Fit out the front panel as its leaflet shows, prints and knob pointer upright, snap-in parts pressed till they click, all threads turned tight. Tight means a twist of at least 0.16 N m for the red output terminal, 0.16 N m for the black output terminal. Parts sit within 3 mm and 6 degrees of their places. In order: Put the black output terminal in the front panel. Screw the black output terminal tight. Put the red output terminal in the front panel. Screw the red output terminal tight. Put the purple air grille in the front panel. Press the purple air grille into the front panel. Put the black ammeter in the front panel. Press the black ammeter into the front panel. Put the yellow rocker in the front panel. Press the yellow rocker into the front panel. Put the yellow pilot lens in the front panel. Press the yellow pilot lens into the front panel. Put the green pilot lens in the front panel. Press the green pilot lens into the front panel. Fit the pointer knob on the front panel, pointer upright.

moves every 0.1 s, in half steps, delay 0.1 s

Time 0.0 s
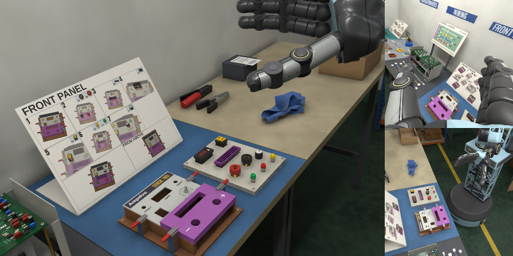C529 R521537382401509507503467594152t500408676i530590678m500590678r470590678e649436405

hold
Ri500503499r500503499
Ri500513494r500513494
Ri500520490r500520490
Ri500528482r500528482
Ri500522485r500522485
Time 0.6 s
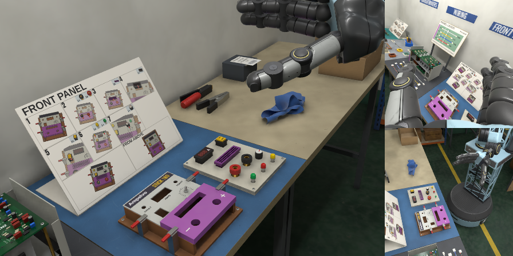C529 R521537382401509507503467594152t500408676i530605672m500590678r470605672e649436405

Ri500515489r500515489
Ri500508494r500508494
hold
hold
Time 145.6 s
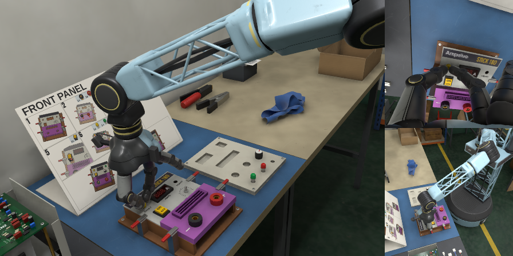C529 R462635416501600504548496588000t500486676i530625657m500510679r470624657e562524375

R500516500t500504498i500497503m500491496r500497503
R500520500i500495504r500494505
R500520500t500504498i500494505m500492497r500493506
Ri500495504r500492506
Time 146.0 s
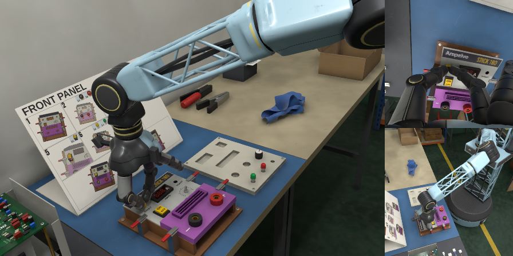C529 R462635416501600504548496588000t500487676i530621660m500509678r470621660e562525375

Ri500493505r500493506
Rr500493505
Ri500494504
R500514500t500503499i500497502m500494498r500499500
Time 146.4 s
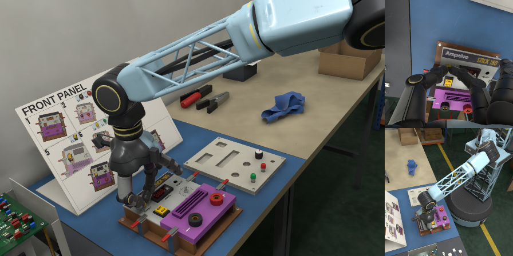C529 R462635416501600504548496588000t500487675i530614665m500510677r470613667e562525375

R500506500t500501500i500501499m500498500r500503498
R500494500t500499500i500503498m500501500
R504478501500506500500
R513464505500510500500t500499500m500501500e512478487
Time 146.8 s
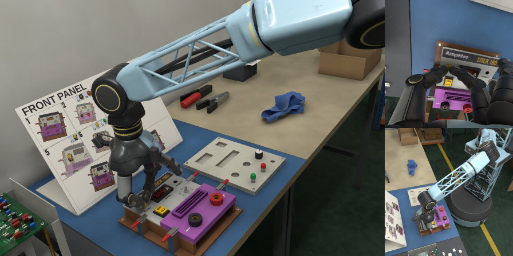C529 R462635416501600504548496588001t500486676i530614665m500510678r470614665e562524375

R541462519500518500500t500496500i500504497m500504500r500503497
R569470528500524500500t500493500i500506495m500508500r500506495
R591482538500530500500t500490500i500507494m500511500r500508494
R600490543501530498500i500506495r500507494
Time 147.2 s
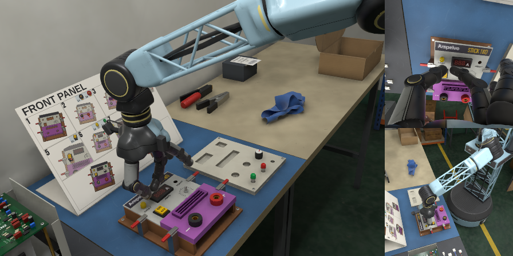C529 R469629419501600504558496582006t500483676i530618662m500513677r470617663e566517372

R604498546501534498500i500504497r500504496e533452476
R606500546501536498500r500502498e531460477
R606500544501538496500i500501499
R604498544501538496500
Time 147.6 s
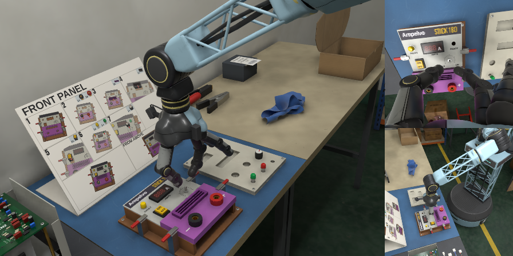C529 R493628429502600502577497564023t500476676i530624657m500522678r470624657e575504366

R604500546501540496500r500501500
R604500546501538496500e521472489
R604502546503534497500e519478491
R600508543503530497500e516480496
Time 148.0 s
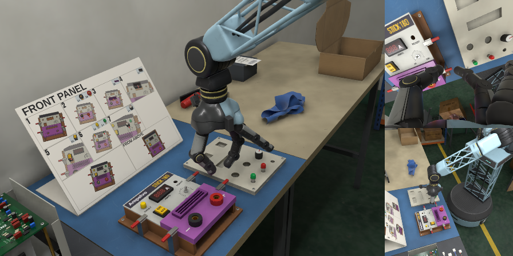C529 R513628438503600502591496541023t500475676i530624657m500522678r470625657e579497365

R587522537501528498500r500501499e504492501
R565534529501526498500e493508502
R537538518501518496500
R515532506501510498500
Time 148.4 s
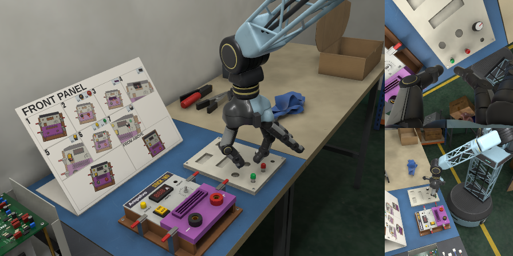C529 R528632444504600501597496524023t500475676i530625657m500522678r470623658e580496365

R502518501
R502508501
R500502500502500499500
hold
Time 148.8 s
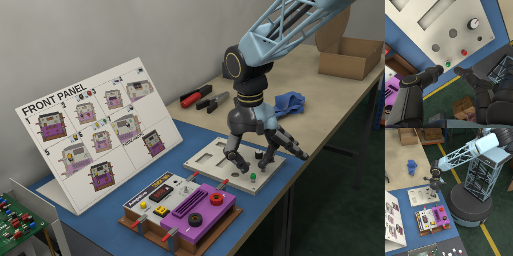C529 R530636445505600501598495520023t500475676i530625657m500522678r470623658e578498366

R500500500500500500500
hold
hold
hold
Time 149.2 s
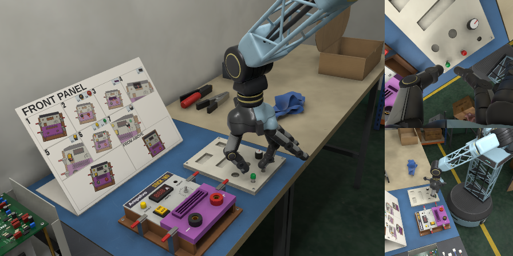C529 R530636445505600502598495520023t500475676i530625657m500522678r470623658e578498366

hold
R500500500
hold
R498504499
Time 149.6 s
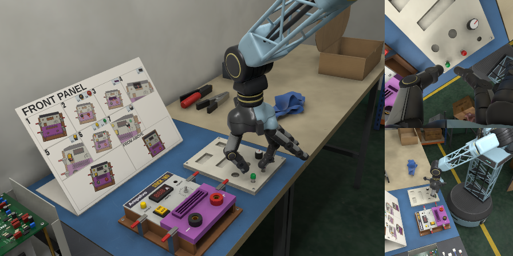C529 R530636445505600502598495520023t500475676i530625657m500522678r470623658e578498366

R498512499
R501522498
R501530498
R500530500
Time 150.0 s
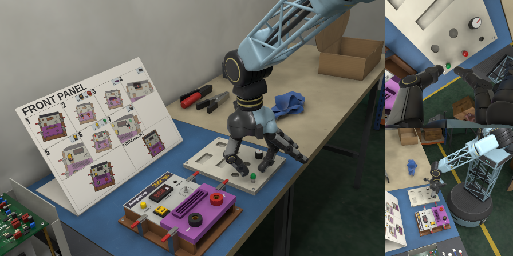C529 R530640444505600502598495520023t500475676i530625657m500522678r470623658e577500366

R498524499
R500514500
hold
hold
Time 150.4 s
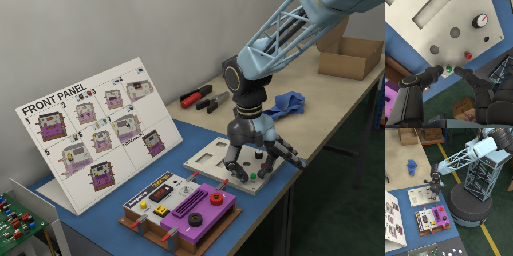C529 R530644444505600502598495520023t500475676i530625657m500522678r470623658e575502367

hold
R500500500
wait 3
Rt500503500m500498500
Rt500504500m500496500
Rt500504500
Rt500504500m500496500
Rt500504500m500496500
